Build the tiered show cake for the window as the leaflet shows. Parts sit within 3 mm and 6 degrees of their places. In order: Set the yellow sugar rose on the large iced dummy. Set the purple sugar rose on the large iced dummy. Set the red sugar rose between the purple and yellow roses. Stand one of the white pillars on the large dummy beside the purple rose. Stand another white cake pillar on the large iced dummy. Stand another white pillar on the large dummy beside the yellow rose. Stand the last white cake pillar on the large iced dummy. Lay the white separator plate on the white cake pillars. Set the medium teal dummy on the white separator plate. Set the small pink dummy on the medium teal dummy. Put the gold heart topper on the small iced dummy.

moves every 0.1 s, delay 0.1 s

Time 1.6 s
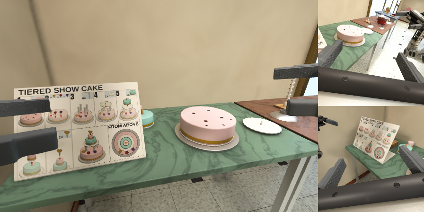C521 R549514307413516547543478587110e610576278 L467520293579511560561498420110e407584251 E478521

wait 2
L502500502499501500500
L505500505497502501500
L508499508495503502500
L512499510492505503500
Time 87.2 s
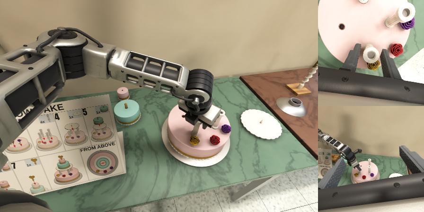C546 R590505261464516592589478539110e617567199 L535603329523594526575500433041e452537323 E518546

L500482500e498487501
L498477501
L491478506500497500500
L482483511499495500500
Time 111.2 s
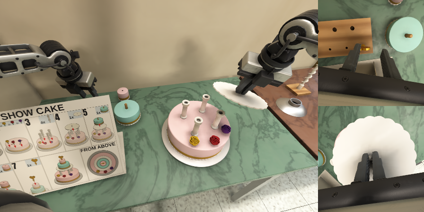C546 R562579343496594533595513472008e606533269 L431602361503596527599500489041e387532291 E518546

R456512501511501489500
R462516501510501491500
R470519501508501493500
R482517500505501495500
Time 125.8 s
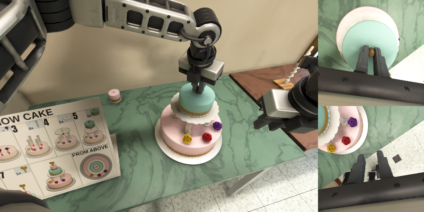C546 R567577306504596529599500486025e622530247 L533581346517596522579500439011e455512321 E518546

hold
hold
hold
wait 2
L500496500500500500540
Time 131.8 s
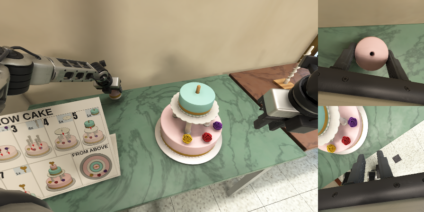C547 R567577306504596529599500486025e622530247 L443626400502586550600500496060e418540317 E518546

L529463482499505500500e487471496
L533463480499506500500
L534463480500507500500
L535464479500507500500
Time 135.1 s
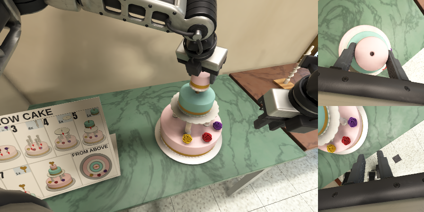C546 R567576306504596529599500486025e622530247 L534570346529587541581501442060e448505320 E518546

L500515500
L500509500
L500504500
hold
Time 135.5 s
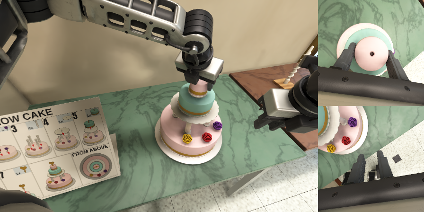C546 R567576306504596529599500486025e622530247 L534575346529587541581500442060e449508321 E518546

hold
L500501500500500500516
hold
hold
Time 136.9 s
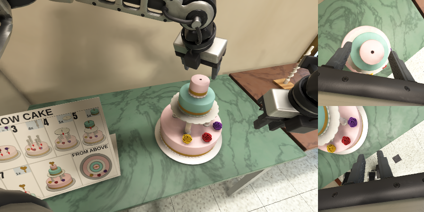C546 R567577306504596529599500486025e622530247 L529560347527587541583500445076e443500318 E518546

L454489504496492501500
L448500504496491501500
L446506504496490501500
L447510504496490501500e459506488
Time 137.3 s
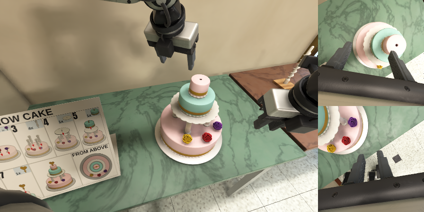C546 R567577306504596529599500486025e622530247 L508558348521590539590497456076e425501314 E518546

L447514503496490501500
L448516503496490501500
L449518503495490501500
L450520503495489501500
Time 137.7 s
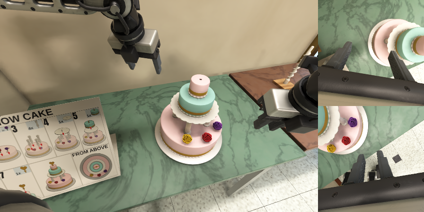C546 R567577306504596529599500486025e622530247 L485565349515592536595496471076e408507308 E518546

L450521504496489502500
L450522503496489502500e472515481
L451523503495489501500e474515480
L452524503495489501500e476517480
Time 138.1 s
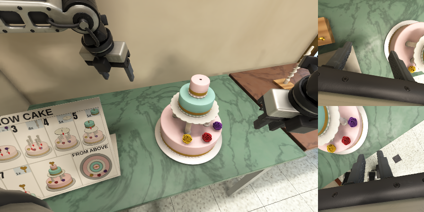C546 R567577306504596529599500486025e622530247 L463574351508595531599496487076e396515299 E518546

L452526503496490501500e479517480
L453527503496490501500
L455528502496490501500
L456531502496490501500
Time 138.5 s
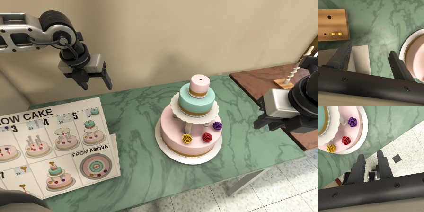C546 R567577306504596529599500486025e622530247 L442586352503597526600497503076e387522291 E518546

L457532503496490501500
L459534502496490501500
L463536502497491501500
L469537502497492501500e498510499
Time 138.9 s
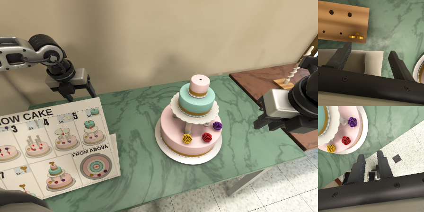C546 R567577306504596529599500486025e622530247 L425601353498598520598498518076e384527286 E518546

L477536501497494501500
L487527500498496501500
L495517500500497501500
L499508500
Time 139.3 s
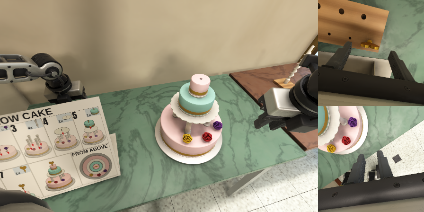C546 R567576306504596529599500486025e622529247 L418613353496598517597500525076e385529288 E518546

L500502500500500500500
hold
hold
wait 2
L501507500500500500486
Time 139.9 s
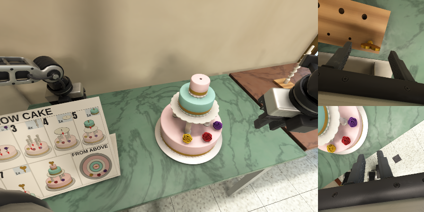C546 R567576306504596529599500486025e622529247 L418613353496598517597500525076e385529288 E518546

L501515500
L501519500
L500519500
L500516499
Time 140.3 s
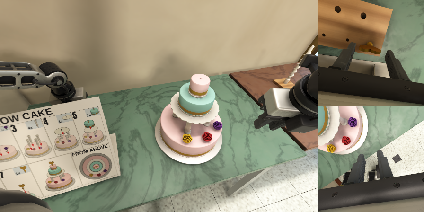C546 R567576306504596529599500486025e622529247 L418621353496598517597500525062e387530291 E518546

L500512500
L500506500
hold
hold
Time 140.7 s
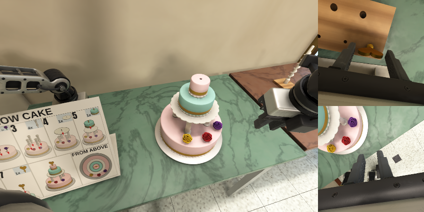C546 R567576306504596529599500486025e622529247 L418624353496598517597500525062e388531292 E518546

Re500500501 L500500500500500500477e499504498
hold
hold
hold
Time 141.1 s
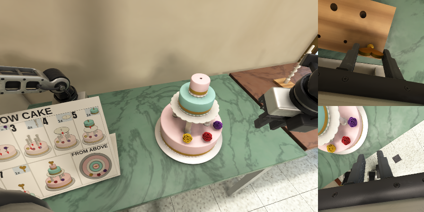C546 R567576306504596529599500486025e622529247 L418624353496598517597500525047e387531292 E518546

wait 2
L500494500
L500488500
L500481500
L500476500
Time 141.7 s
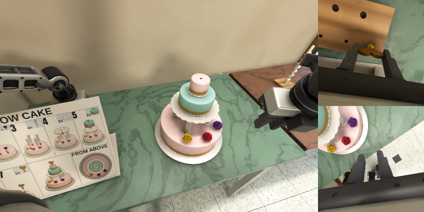C546 R567576306504596529599500486025e622529247 L418620353496598517597500525047e386531290 E518546

L502466500500499500500
L506458500
L513453499499499500500
L520451499499498500500
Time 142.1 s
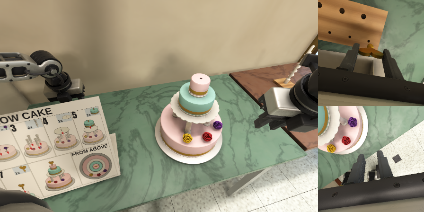C546 R567576306504596529599500486025e622529247 L420604353496598517597500526047e384529286 E518546

L527453499500498500500
L533457498500498500500
L538460498
L541464498500498500500e517481522
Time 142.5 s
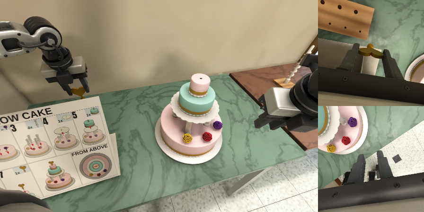C546 R567576306504596529599500486025e622529247 L433584352495598517596500529047e387525291 E518546

L543467497500498500500e521479524
L545470497500498500500e524481525
L547473497499498500500
L549475497499498499500
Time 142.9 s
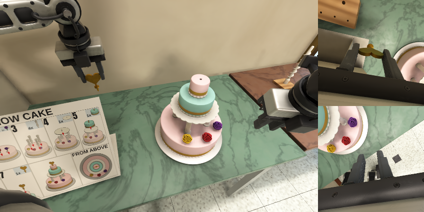C546 R567577306504596529599500486025e622529247 L452571351494598517595500532047e398517302 E518546

L550477497500498499500
L550478497500498500500
L551480497500498500500
L552482497500498500500
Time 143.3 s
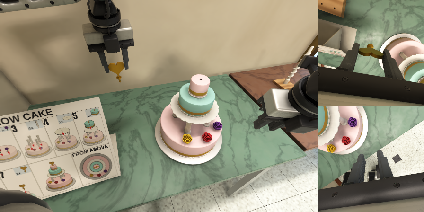C546 R567577306504596529599500486025e622529247 L474560349494599516594500535047e414510312 E518546

L553484497500498500500e546483515
L553486497500498500500e547484511
L553488497501498499500
L553489497501498499500
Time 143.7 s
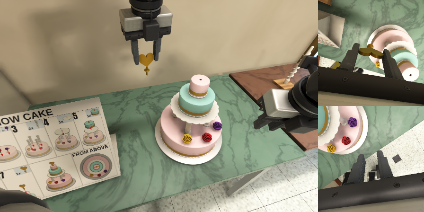C546 R567577306504596529599500486025e622529247 L497554348493599516593501538047e435503318 E518546

L554491497
L554493496500499500500
L551497497500499500500
L544500497500499500500
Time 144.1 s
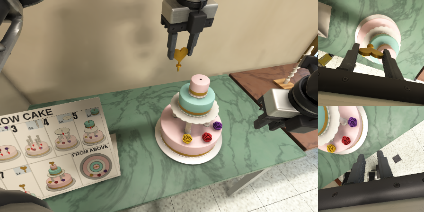C546 R567577306504596529599500486025e622529247 L520550347493599515592501540047e458502318 E518546

L531504498500499499500
L517506499
L506504500
L501501501
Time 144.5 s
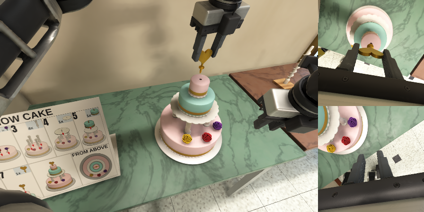C546 R567577306504596529599500486025e622529247 L532552346493599515591500541047e467503316 E518546

hold
L500500500
L500501500
L501505499
L501509499
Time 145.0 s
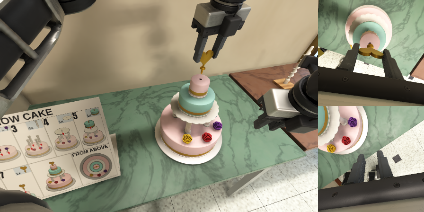C546 R567577306504596529599500486025e622529247 L533553346493599515591500541047e467504317 E518546

L501511499
L500512500
L499514500
L500514500
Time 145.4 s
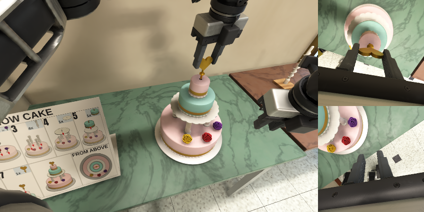C546 R567577306504596529599500486025e622529247 L533558346493599515591500541047e467506318 E518546

L500510500
L500507500
hold
hold
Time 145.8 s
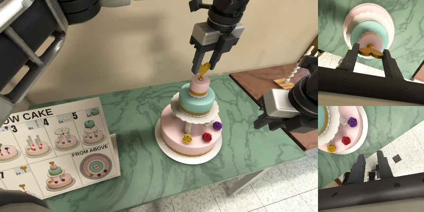C546 R567577306504596529599500486025e622529247 L533561346493599515591500541047e467507318 E518546

L500502500500500500515
hold
hold
L500499500
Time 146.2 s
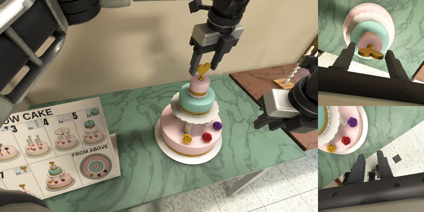C546 R567577306504596529599500486025e622529247 L533561346493599515591500541062e467508318 E518546

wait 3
L500496500500500500540
L500491500500500500540
L500483500500500500538
L500475499
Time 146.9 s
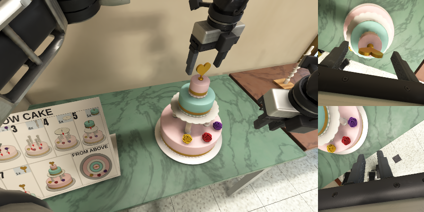C546 R567577306504596529599500486025e622529247 L533559346493599515591500541110e467506317 E518546

L498465496
L493460492
L486470485
L479488477
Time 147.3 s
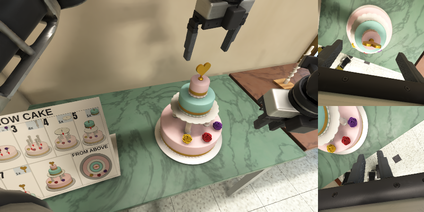C546 R567577306504596529599500486025e622529247 L531544343493599516591500541110e464499315 E518546

L473506471
L470517467e464497503
L470520466
L473518469
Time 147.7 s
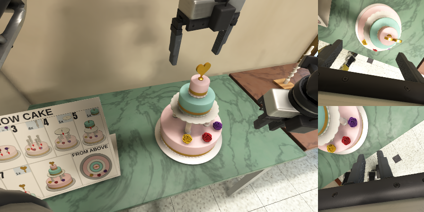C547 R567577306504596529599500486025e622529247 L519547330493598516591499541110e449497316 E518546

L480512478
L488505486
L495501493
hold
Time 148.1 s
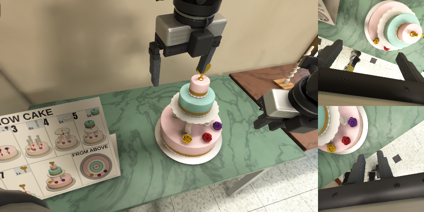C546 R567577306504596529599500486025e622529247 L511551321493599516591500541110e443498316 E518546

hold
hold
hold
hold
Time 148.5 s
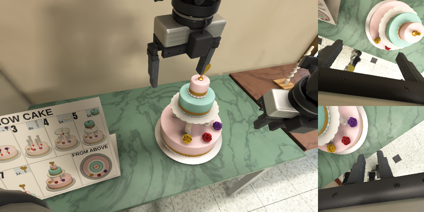C546 R567577306504596529599500486025e622529247 L511551321493599515591500541110e443498316 E518546

hold
hold
hold
hold
